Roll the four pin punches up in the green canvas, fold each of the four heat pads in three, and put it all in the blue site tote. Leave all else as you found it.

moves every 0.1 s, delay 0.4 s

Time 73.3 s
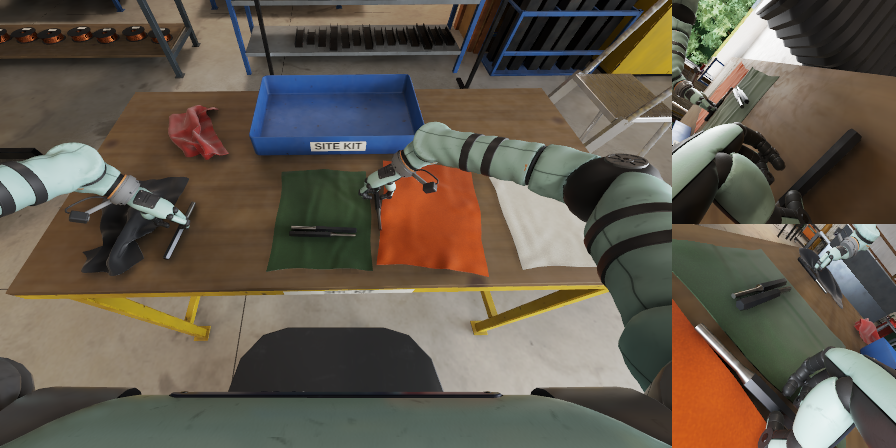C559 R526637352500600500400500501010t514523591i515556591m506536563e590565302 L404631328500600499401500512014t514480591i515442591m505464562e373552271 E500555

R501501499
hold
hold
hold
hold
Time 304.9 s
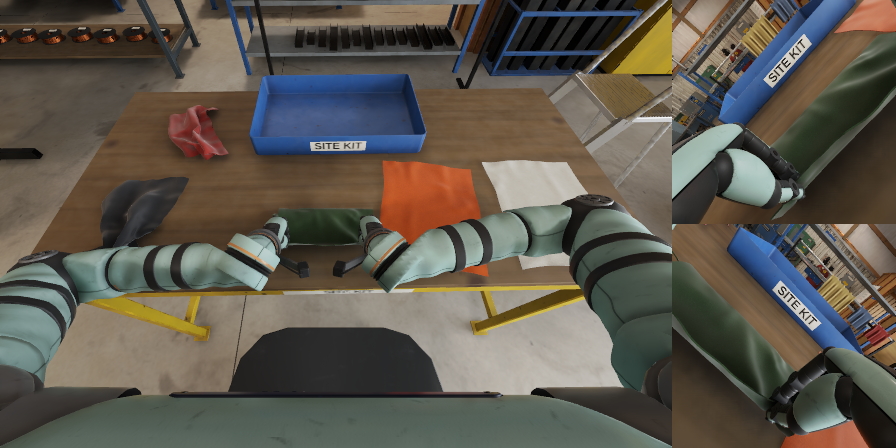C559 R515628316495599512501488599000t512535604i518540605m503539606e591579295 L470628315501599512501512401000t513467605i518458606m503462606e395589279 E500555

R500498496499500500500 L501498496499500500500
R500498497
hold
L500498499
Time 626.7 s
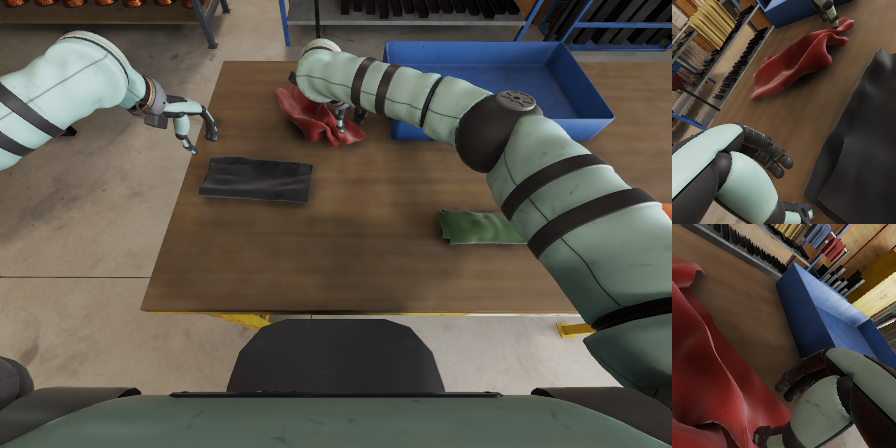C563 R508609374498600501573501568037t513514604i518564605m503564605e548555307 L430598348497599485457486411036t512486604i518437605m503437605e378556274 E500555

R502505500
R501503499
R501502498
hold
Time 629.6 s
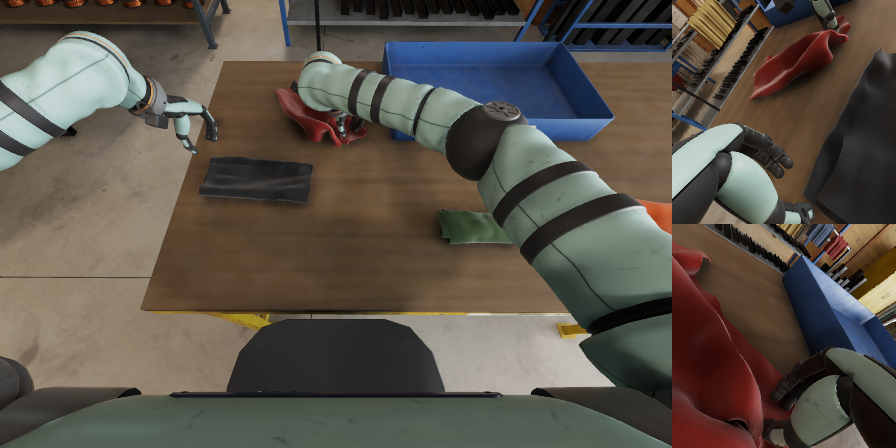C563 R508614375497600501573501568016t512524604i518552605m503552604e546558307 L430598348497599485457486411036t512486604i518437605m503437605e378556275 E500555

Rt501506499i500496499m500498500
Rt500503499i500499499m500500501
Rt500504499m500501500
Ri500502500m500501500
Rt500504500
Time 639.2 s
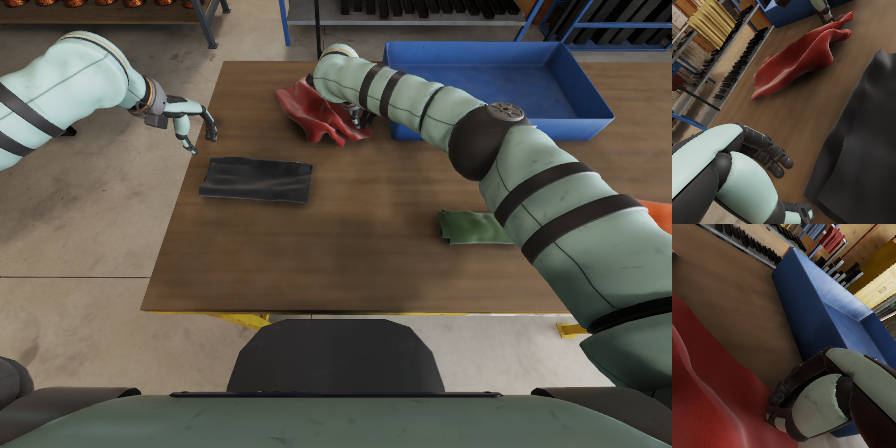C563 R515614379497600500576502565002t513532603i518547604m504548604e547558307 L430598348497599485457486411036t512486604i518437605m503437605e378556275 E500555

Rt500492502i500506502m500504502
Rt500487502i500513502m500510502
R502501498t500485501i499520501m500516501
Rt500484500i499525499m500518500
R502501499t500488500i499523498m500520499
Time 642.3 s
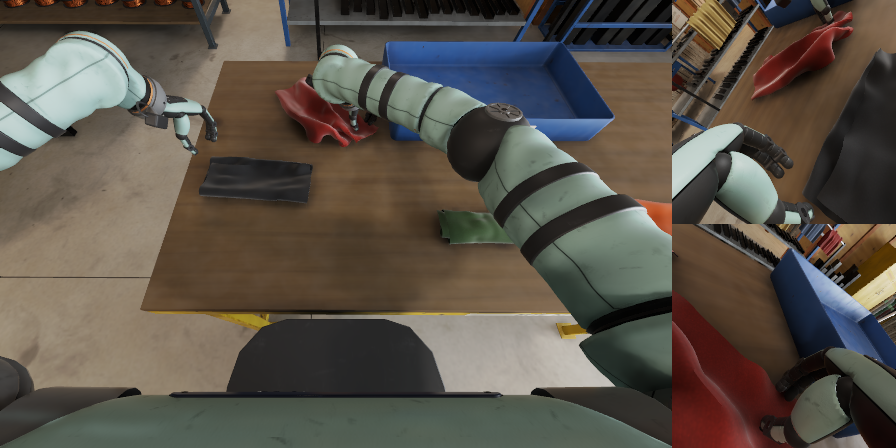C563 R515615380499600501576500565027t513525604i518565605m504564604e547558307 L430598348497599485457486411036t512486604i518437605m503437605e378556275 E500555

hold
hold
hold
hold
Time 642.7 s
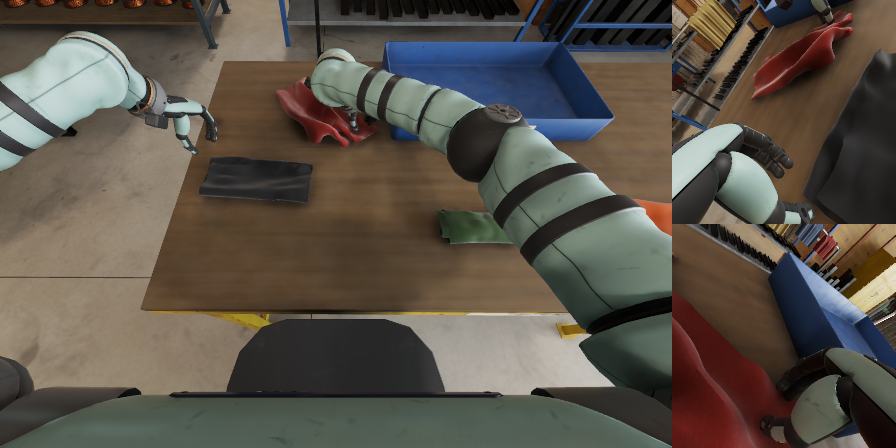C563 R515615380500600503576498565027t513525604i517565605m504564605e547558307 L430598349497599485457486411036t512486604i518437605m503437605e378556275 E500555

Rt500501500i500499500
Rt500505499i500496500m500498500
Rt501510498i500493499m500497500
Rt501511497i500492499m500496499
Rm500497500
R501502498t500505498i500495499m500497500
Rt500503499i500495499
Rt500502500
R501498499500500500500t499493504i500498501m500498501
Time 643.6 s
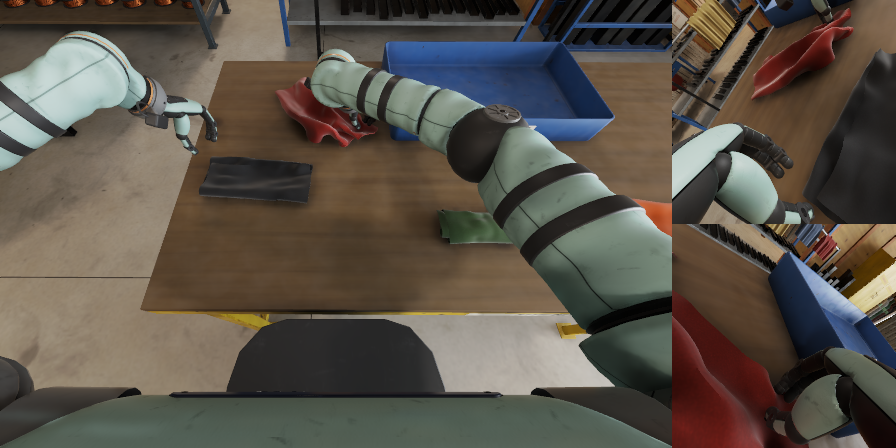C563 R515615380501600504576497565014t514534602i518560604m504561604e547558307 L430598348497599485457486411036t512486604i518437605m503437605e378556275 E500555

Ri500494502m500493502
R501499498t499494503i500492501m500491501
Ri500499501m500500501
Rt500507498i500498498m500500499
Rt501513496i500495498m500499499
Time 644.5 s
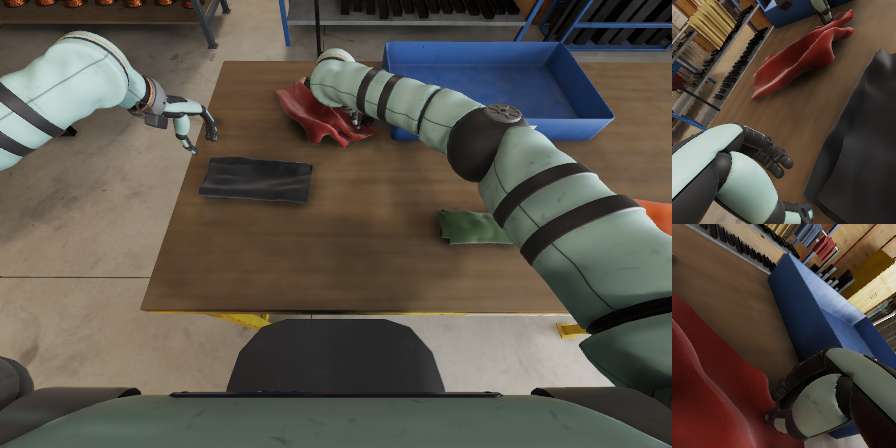C563 R515615380501600504576497565007t513533603i518553605m504554605e547558307 L430598348497599485457486411036t512486604i518437605m503437605e378556275 E500555

Rt502508497
hold
Rm500498499
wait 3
Rt502507497
hold
hold
R502498498
R502495498
R501494498
R501492498
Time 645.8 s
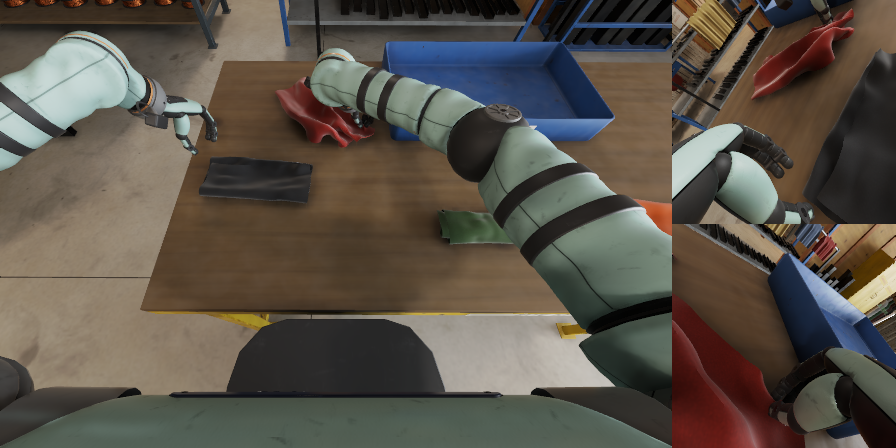C563 R515614380501600504576497565000t512539603i518552605m504551604e547558307 L430598348497599485457486411036t512486604i518437605m503437605e378556275 E500555

R501490498
R502490499
R502490499
R501491498
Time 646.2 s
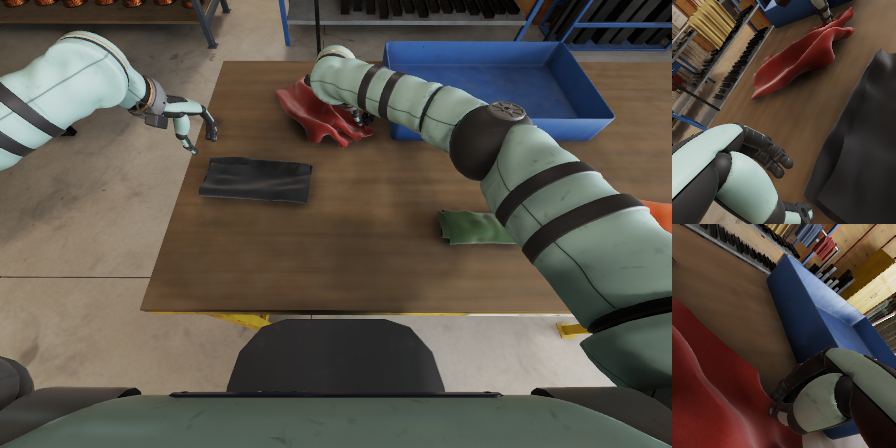C563 R515613379501600503576497565000t512539603i517551605m504551604e547558307 L430598348497599485457486411036t512486604i518437605m503437605e378556274 E500555

R501494498
R501497498
hold
hold
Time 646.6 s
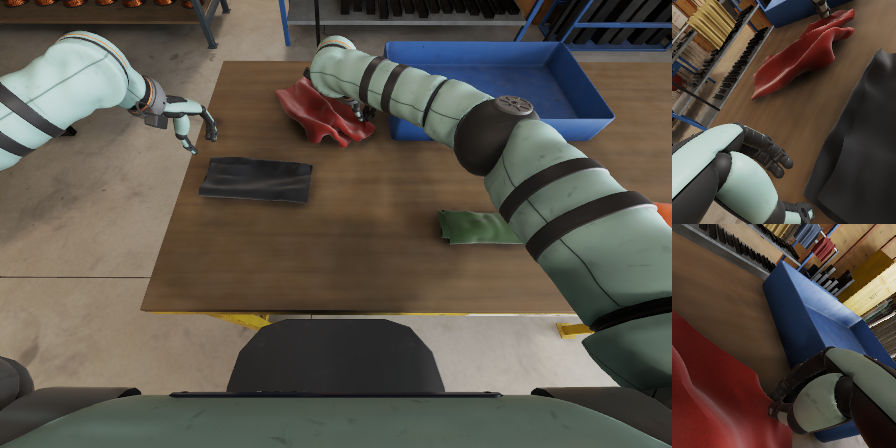C563 R516609380501600504576497565000t512539603i517551605m504552604e548556307 L430598348497599485457486411036t512486604i518437605m503437605e378556274 E500555

R501494496
R502490494500499500500
R503486493
R503484491499499501500
R503484489499498501500
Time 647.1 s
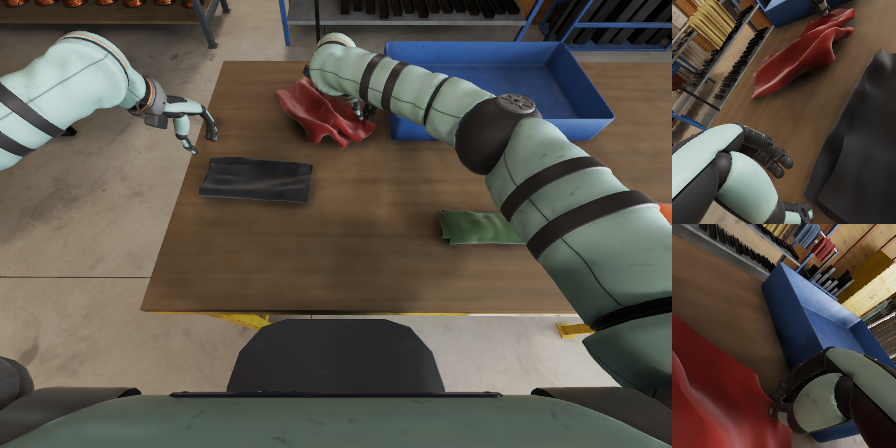C563 R516609380501600504576497565000t512539603i517551605m504552604e549556307 L430598348497599485457486411036t512486604i518437605m503437605e378556274 E500555

R503486488499498500500
R503488488499498500500
R504490488500498500500
R506492486500498500500
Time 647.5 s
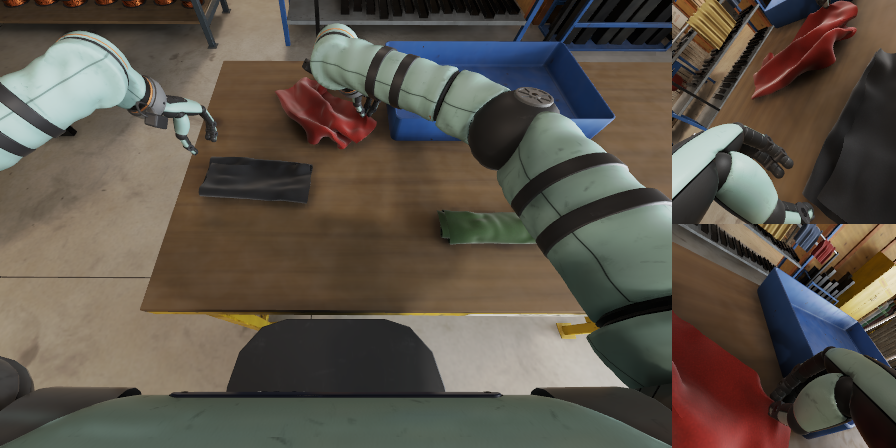C563 R516603377500600503575498566000t512539603i517550605m504551604e553554308 L430598348497599485457486411036t512486604i518437605m503437605e378556274 E500555

R508492485499498500500
R510492485499497500500
R511492485500497500500
R511493485500498500500
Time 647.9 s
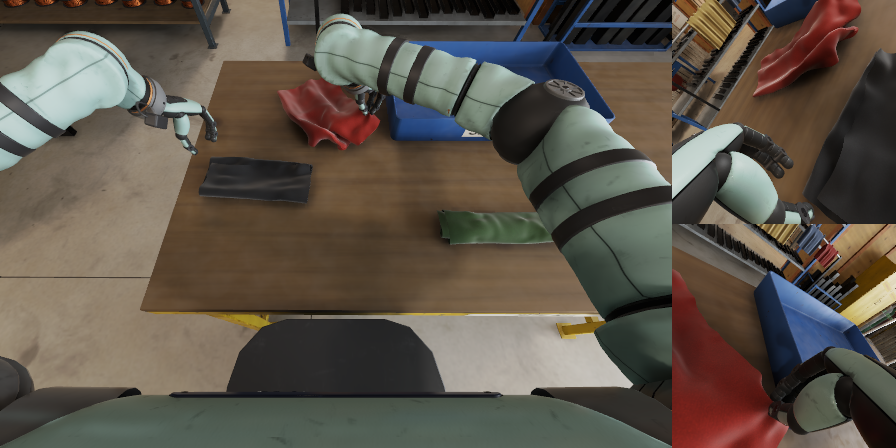C563 R517599372500600503573498569000t513539603i517550605m504551604e560552308 L430598348497599485457486411036t512486604i518437605m503437605e378556274 E500555

R511495485499498500500
R511497485499498500500
R511498485499498500500
R511498486500498500500
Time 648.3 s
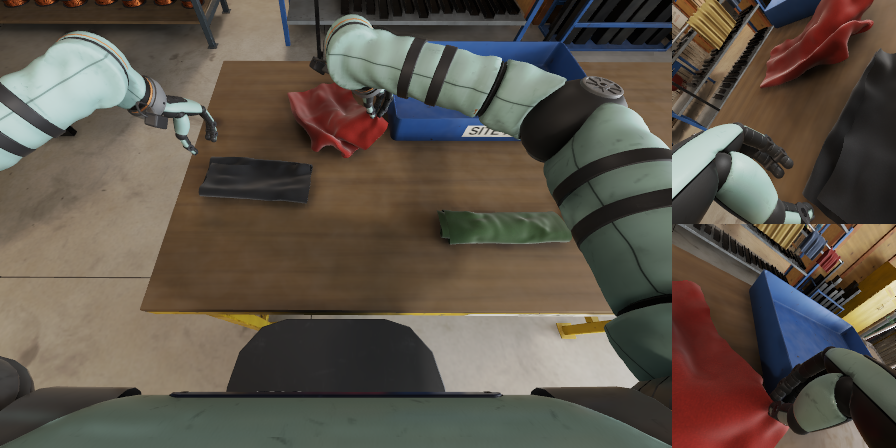C563 R520596366500600503569498572000t513539603i517550605m504551604e568551308 L430598348497599485457486411036t512486604i518437605m503437605e377556274 E500555

R511498487500498500500
R512498487499498500500
R512499487499498500500
R512499487500498500500
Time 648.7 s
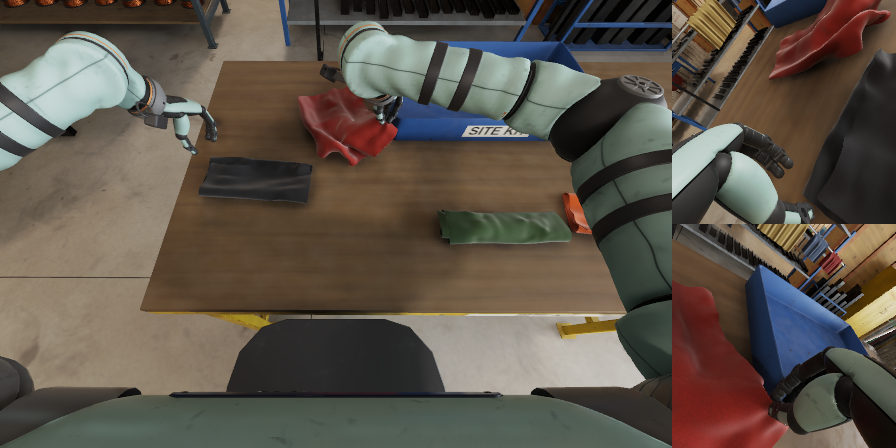C563 R525595360500600503567498574000t513539603i517550605m504551604e576550306 L430598348498599485457486411036t512486604i518437605m503437605e377556274 E500555

R513498487500498500500
R513498487499498500500
R513499487499498500500
R512499489500498500500
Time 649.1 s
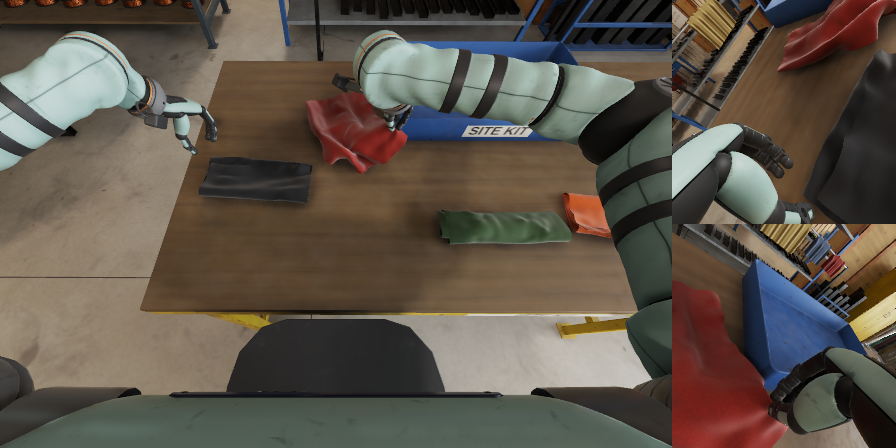C563 R530595354500600503564498576000t513539603i517550605m504551604e583549304 L430598348497599485457486411036t512486604i518437605m503437605e377556274 E500555

R510499491
R508498493499499500500
R506498495
hold
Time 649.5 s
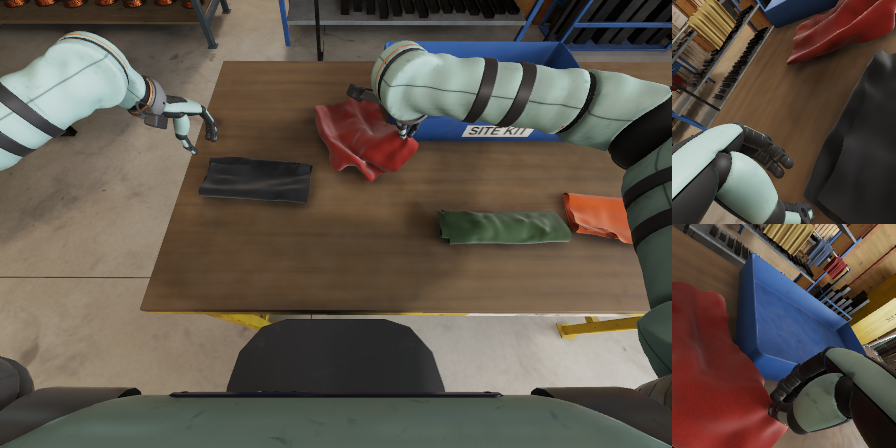C563 R535595349499600503562498578000t513539603i517550605m504551604e591548301 L430598348497599485457486411036t512486604i518437605m503437605e377556274 E500555

R501499498
hold
hold
hold
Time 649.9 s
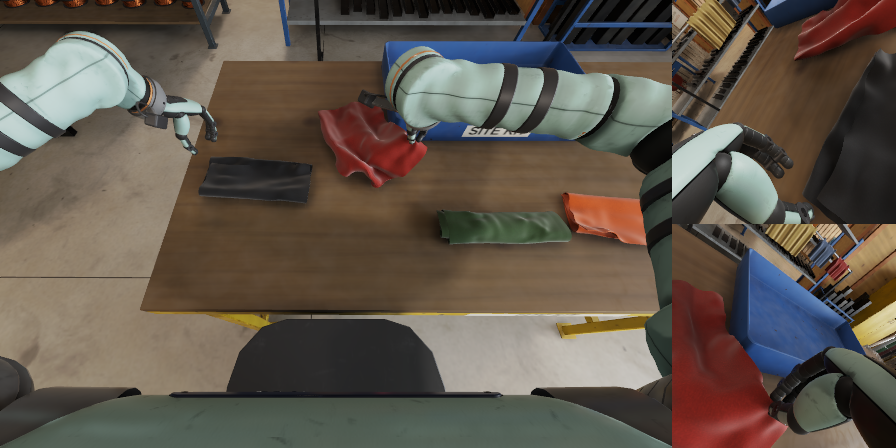C563 R538595346499600502560499580000t513539603i517550605m504551604e594548299 L430598348497599485457486411036t512486604i518437605m503437605e377556275 E500555

hold
hold
R500498500
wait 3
R500499499
R498499499 B499498500
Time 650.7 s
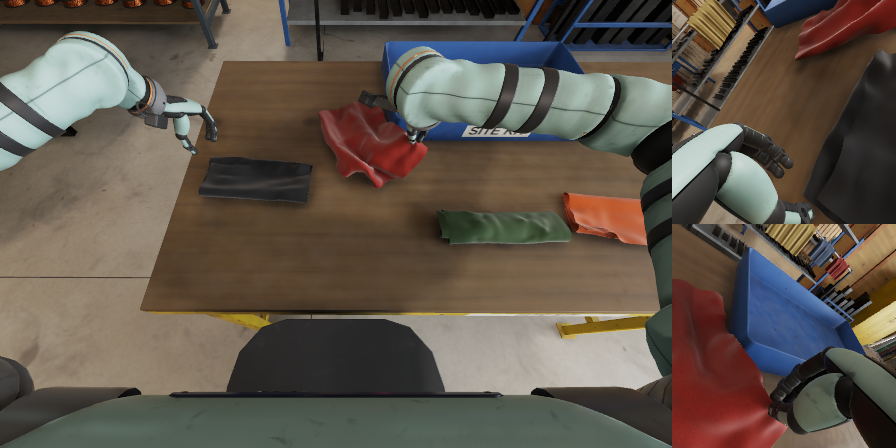C563 R538595346499600502561499580000t513539603i517550605m504551604e594548299 L430598348497599485457486411036t512486604i518437605m503437605e377556275 E500555

R496499500 B498496500
R495498502 B497494500
R494498503 B496491500
R492498503501500500500 B495490500
R491499503 B495489500
R489499504 B494487499
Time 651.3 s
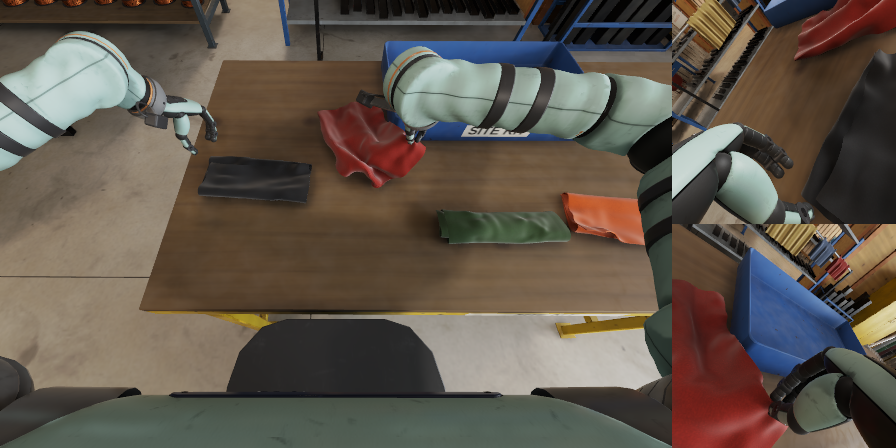C563 R537595347500600502561499580000t513539603i517550605m504551604e594548300 L430598348498599485457486411036t512486604i518437605m503437605e378556274 E500555

R487499505 B493487499
R488498505 B493487500
R488497505 B494486500
R488498505 B494487500
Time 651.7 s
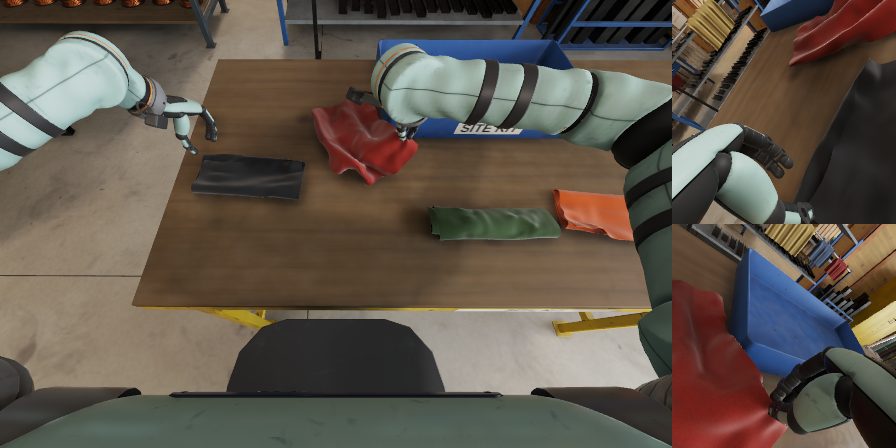C563 R533595349500600503561498579000t513539603i517550605m504551604e589548302 L430598348497599485457486411036t512486604i518437605m503437605e377556275 E500555

R489499505 B494488500
R490499504 B495489500
R491498503 B495490500
R492498503 B496492500
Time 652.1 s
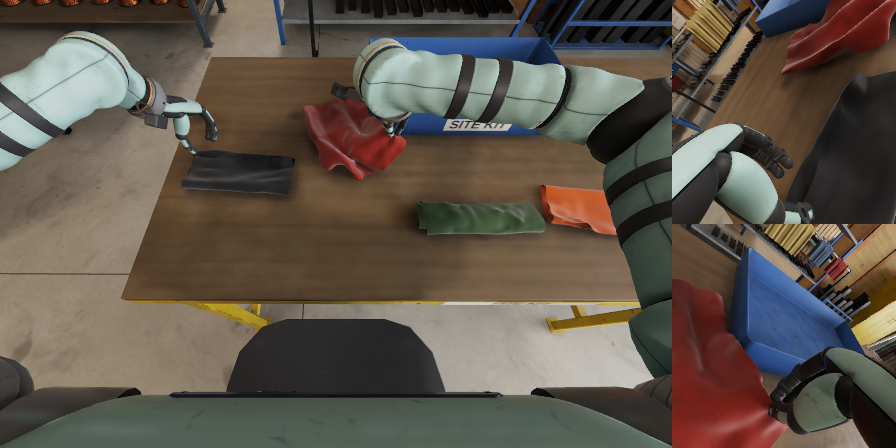C563 R527595352500600502561498579000t513539603i517550605m504551604e583548305 L430598348497599485457486411036t512486604i518437605m503437605e378556275 E500555

R494498501 B497494500
R497498501 B498496500
R499499500 B499498500
hold
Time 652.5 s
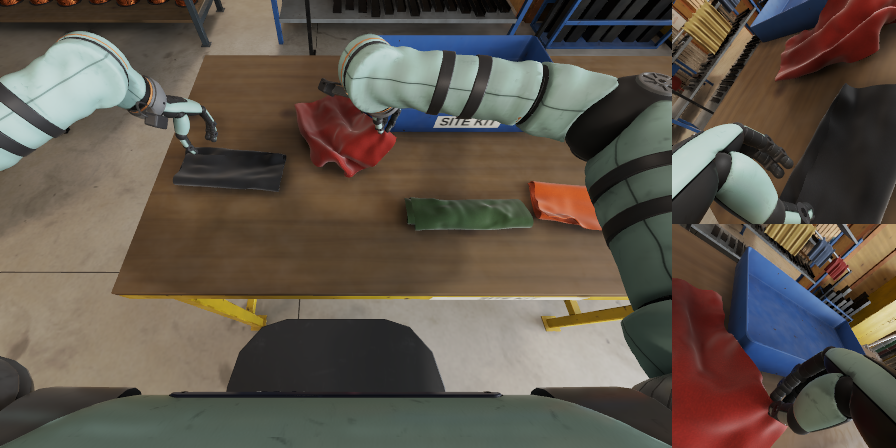C563 R523595354500600502561498579000t513539603i517550605m504551604e578549306 L430598348497599485457486411036t512486604i518437605m503437605e377556274 E500555

hold
hold
hold
R501497494 L506495500500502500500
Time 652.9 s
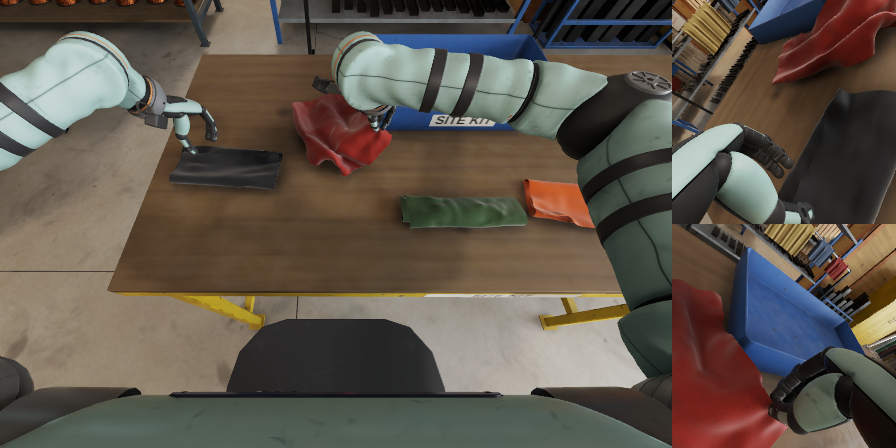C563 R521595355500600503561498579000t513539603i517550605m504551604e576549307 L430598348497599485457486411036t512486604i518437605m503437605e377556275 E500555

R500497489500499500500 L510492501501505500500
R499496484 L514490502501508500500
R498496481499499500500 L518488503501509499500
R498495480499499501500 L519487504502510499500
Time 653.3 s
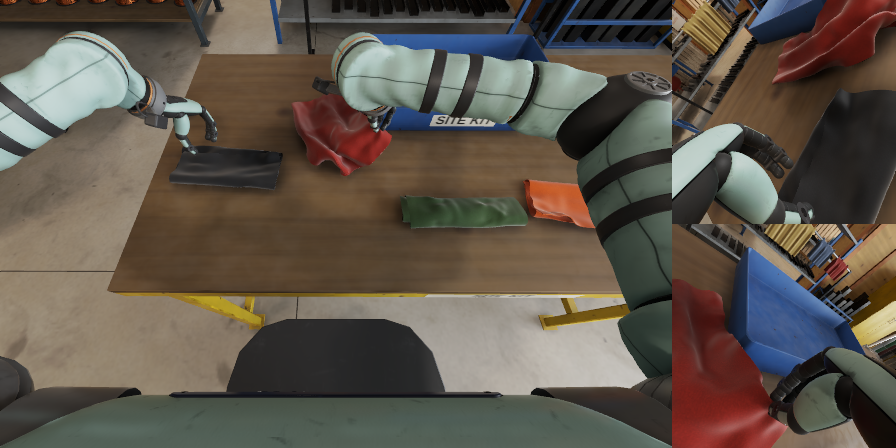C563 R521595355500600503561498580000t513539603i517550605m504551604e576549307 L430598348497599485457486411036t512486604i518437605m503437605e378556274 E500555

R498495480499499501500 L520488503502510499500
R499496481499499500500 L520490503501509500500
R500497482499499500500 L520492504501509500500
R500497483499499500500 L520495504501508499500
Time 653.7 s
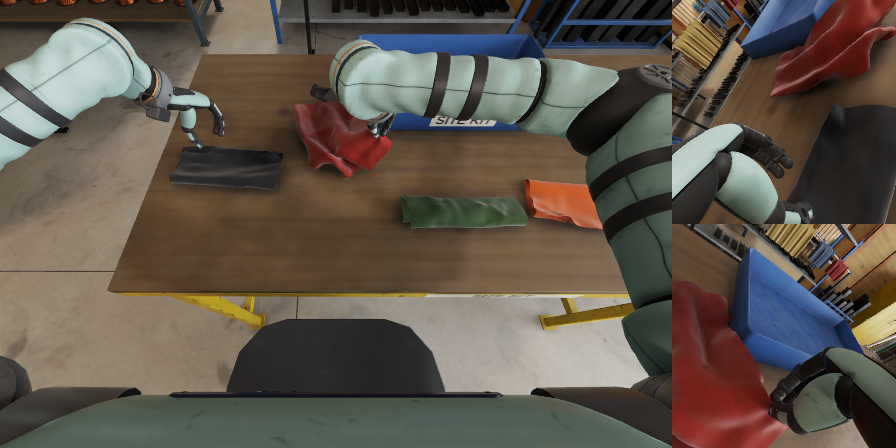C563 R520594349500600502559498580000t513539603i517550605m504551604e578546306 L436595350497599487448487416036t512486604i518437605m503437605e380556278 E500555

R501497484499499500500 L520497504501508499500
R501497484499499501500 L520498504501508500500
R502498485499499501500 L520498503502507500500
R502499485499498500500 L520498503502507499500
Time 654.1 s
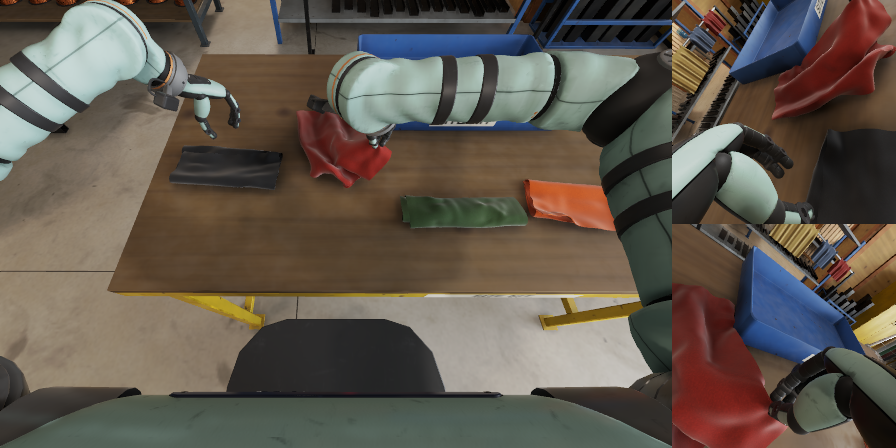C563 R519593341499600502558499581000t513539603i517550605m504551604e579543306 L444591352495599489436489424036t512486604i518437605m503437605e385556284 E500555

R501498485499499500500e501485499 L520498504501508499500
R501497485499499501500e497476499 L520499504501507500500
R501498486498499501500e498475498 L521499504501507500500
R501498487e497477498 L521498504501507499500
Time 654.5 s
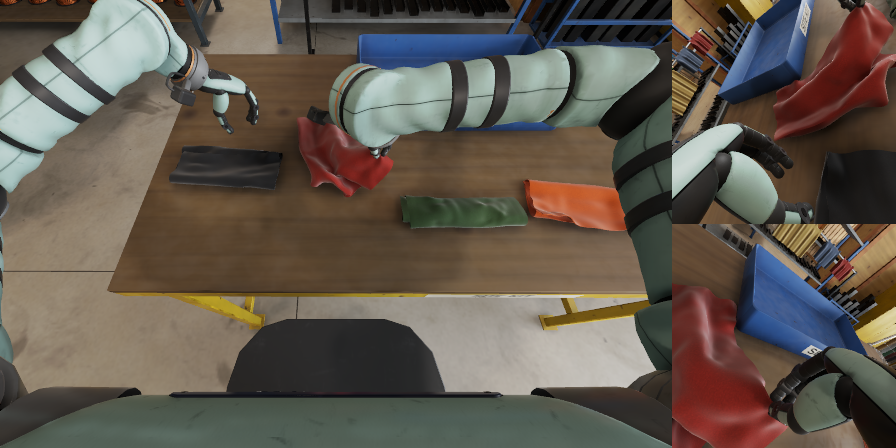C563 R519592334498600501557501582000t513539603i517550605m504551604e580540306 L453591354495599491427490432036t512486604i518437605m503437605e390558289 E500555

R501497487499499500500e496479498 L521497504501506499500
R501498487499499501500e496480497 L521499504501506500500
R502498488499499501500e498480496 L520498504501506500500
R502498489e497486497 L518497503501505500500
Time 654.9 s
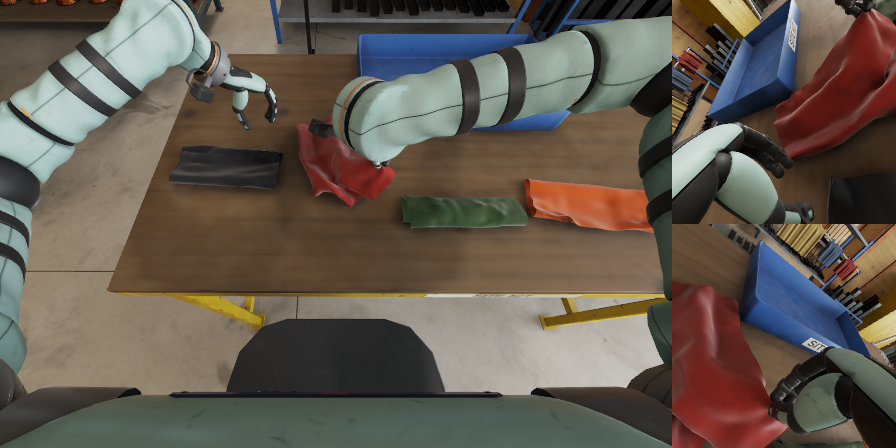C563 R519592328497600499555502583000t513539603i517550605m504551604e580531305 L462591356495600493420491441036t512486604i518437605m503437605e397559294 E500555

R501498491499499500500e497490498 L516499502501504500500
R501498494e498492498 L512499502501503500500
R500499496499500500500e499495500 L508498501501502500500
R500498497 L505498500
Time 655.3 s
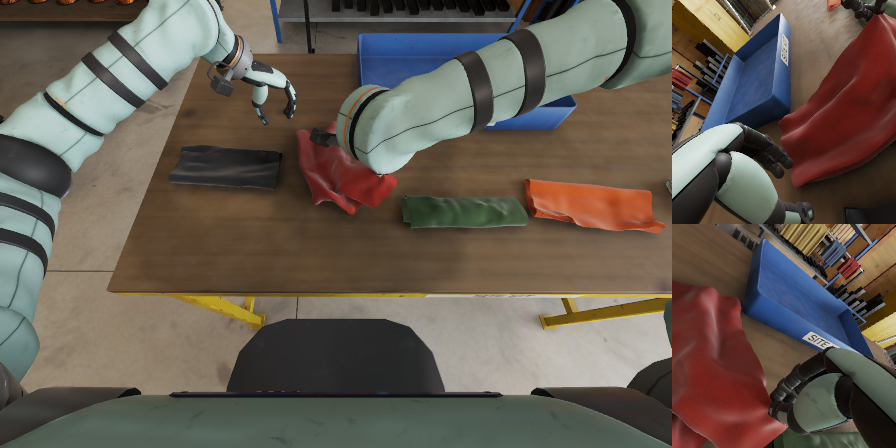C563 R519592323496600498554504584000t513539603i517550605m504551604e578521303 L471590359495600494414492449036t512486604i518437605m503437605e404560298 E500555

hold
hold
hold
hold
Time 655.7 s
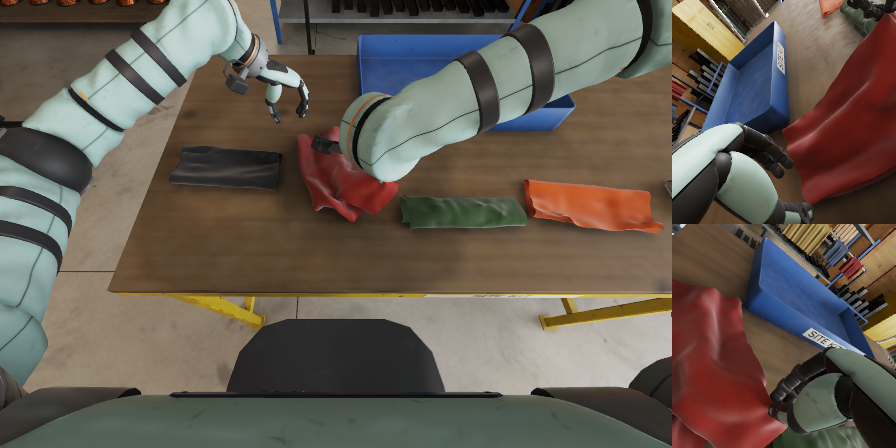C563 R520592320496600497553505585000t513539603i517550605m504551604e576516303 L476590360494600495412493453036t512486604i518437605m503437605e409560301 E500555

hold
R500495497499498501500 L503499499500501499500t500504500i500495500m500495500
R499490494499496501500 L507499499500503499500
R499486492499494500500 L511499499500504499500
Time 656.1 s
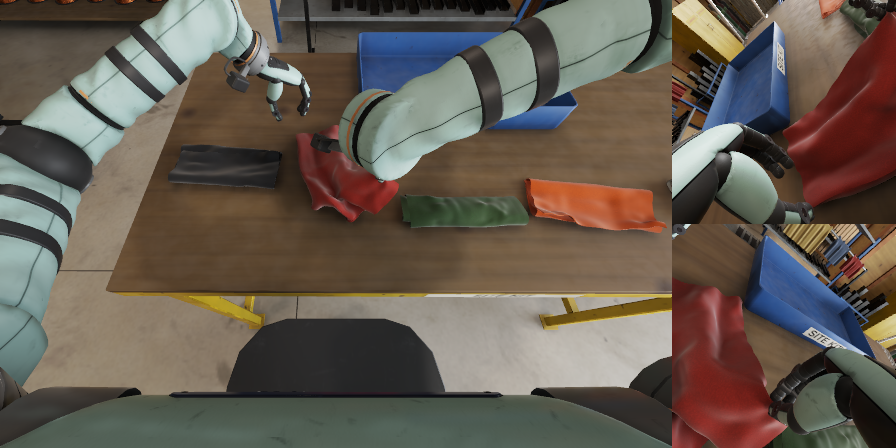C563 R520591320496600497553505585000t513539603i517550605m504551604e576516302 L476590360494600496412493453036t512486604i518437605m503437605e409560301 E500555

R499484491499493500500 L514500498501504499500
R499485491499493501500 L515500498501505499500
R500486492499494501500 L514501498501505499500
R500488493499495501500 L514501498501504499500
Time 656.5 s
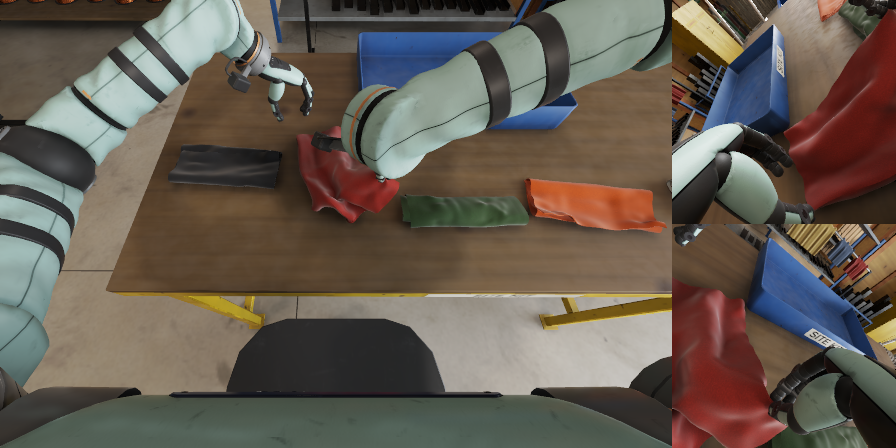C563 R519589318495600496551506586000t513539603i517550605m504551604e578515302 L478590360495600496411494455041t512488604i518433605m503433605e410560301 E500555

R499491494499495500500 L513501498500504498500
R499493496499496500500 L513502498500505498500
R499494497 L513502498501505499500
R500497497500499500500 L513502498501504499500
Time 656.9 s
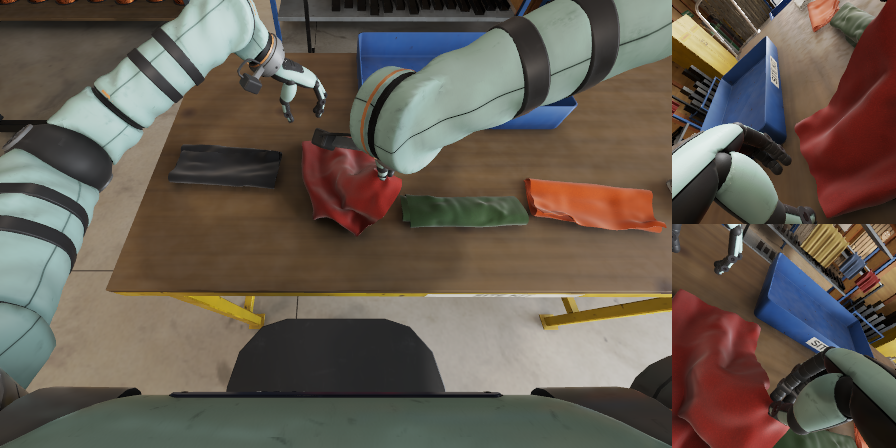C563 R519583315495600494541508591000t513539603i517550605m504551604e581511299 L484591360497600497408496462044t512489604i518432605m503432605e414561303 E500555

R500499498500499500500 L513502498501504498500
R500500499 L513503497501504498500
R500502500 L512504497500504498500
R500504500 L512504497500504498500
